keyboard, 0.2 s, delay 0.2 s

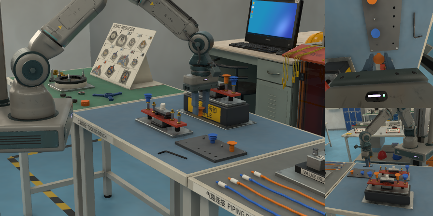R 124 482 1724, 0 100 -1, -83 0 -55, 29. Base. Camera 591, 0 27 96, 100 0 0

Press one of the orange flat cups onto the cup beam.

> a31 r7 w40 x29
